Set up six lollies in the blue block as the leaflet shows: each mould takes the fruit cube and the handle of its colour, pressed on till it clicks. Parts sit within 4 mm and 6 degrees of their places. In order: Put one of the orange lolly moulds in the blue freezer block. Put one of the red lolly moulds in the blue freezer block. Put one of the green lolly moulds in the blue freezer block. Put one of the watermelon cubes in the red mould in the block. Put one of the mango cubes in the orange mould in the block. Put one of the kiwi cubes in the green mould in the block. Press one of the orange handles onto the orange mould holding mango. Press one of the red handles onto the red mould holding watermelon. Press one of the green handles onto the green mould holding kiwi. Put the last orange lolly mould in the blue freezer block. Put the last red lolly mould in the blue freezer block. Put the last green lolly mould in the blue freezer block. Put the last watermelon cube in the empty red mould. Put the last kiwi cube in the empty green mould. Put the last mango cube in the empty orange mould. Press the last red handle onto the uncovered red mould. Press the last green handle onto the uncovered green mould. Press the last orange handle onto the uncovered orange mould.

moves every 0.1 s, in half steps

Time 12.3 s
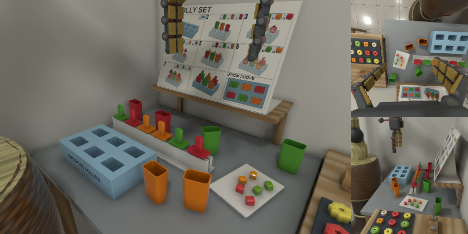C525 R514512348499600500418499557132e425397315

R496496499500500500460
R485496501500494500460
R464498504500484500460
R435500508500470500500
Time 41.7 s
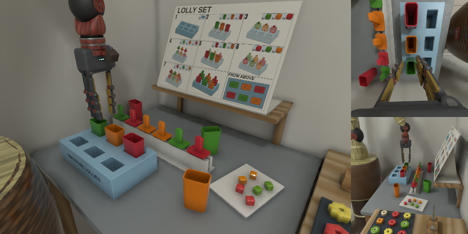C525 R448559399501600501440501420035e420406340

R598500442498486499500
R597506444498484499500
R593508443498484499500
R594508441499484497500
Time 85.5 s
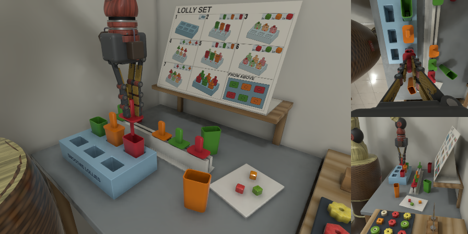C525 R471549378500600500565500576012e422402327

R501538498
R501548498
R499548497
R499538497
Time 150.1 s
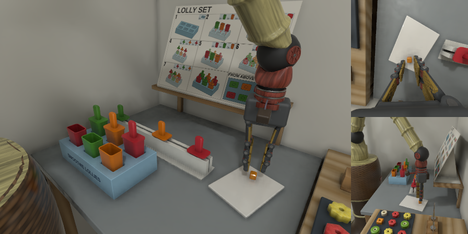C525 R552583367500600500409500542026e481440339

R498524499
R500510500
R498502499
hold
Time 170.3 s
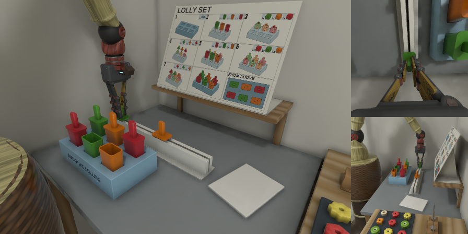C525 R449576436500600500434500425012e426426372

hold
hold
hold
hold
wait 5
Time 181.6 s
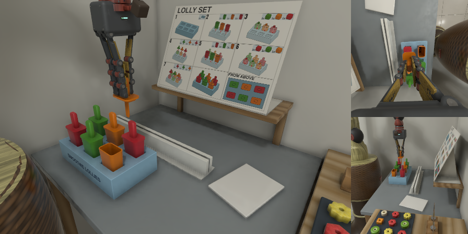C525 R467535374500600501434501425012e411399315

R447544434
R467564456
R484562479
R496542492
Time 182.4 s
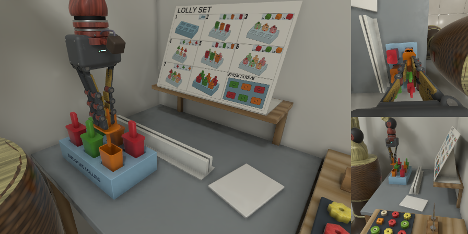C525 R459549364500600500434500425012e410401314

hold
R500508500
R500520500
R500536500
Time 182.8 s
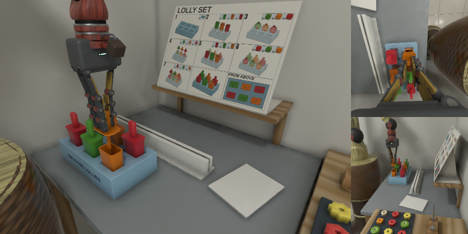C525 R459551364500600500434500425012e412401316

R500546500
R499546497
R501538498
R499528497
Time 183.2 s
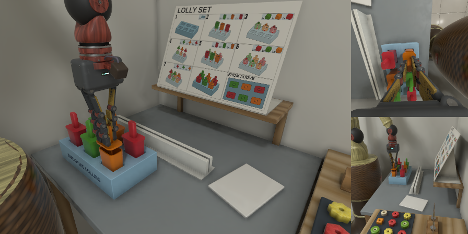C525 R459561365500600500434499425012e418405323

R499520497
R499514497
R499508497
R499510497
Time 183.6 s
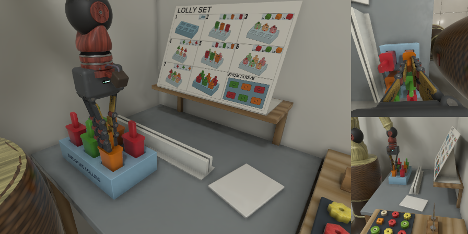C525 R459564365500600500434500425012e420406325

R498512499502498501500
R498514499
hold
hold
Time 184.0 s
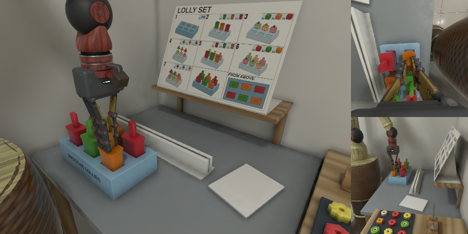C525 R459564365500600500435500424012e421406325

R499506497500500500512
R499500497
R499498497
R499496497
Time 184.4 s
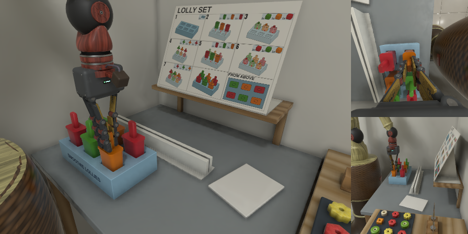C525 R459564365500600499435499424015e421406325

R499480497
R497458497502500501540
R496428494502500501540
R491410488500500500540
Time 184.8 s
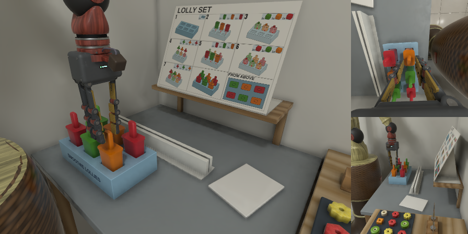C525 R459554364500600501435500424038e415403319

R478406473500500500540
R460414453500500500537
R445426440
R439436433497500501500
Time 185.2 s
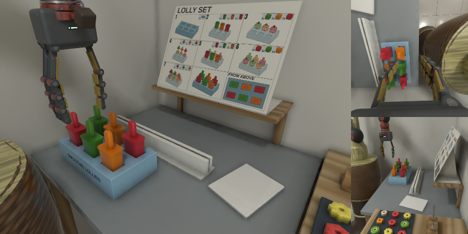C525 R449537355501600501435501424074e396399300

R438452431
R441468434
R458494453
R480514473
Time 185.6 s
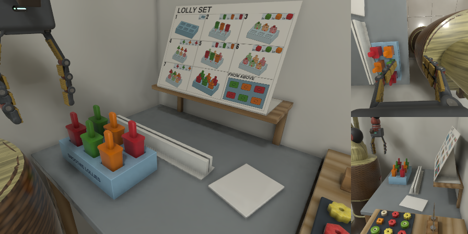C525 R439532343501600501435501424080e379402283

R495516490
hold
hold
hold
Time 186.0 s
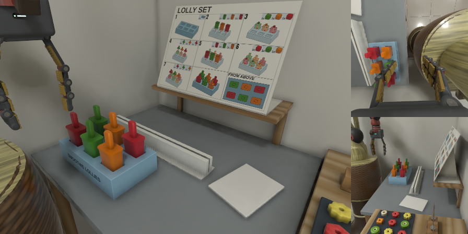C525 R439534343500600500435500424080e380402283

hold
hold
hold
hold
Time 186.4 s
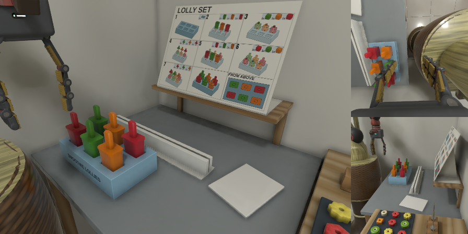C525 R438534343500600500435500424080e380402283

hold
hold
hold
hold
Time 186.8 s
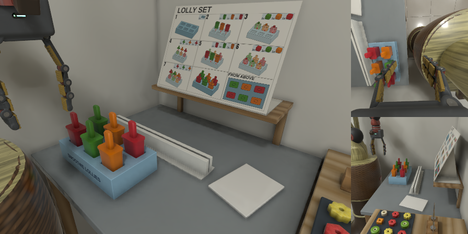C525 R439534343500600500435500424080e380402283

done
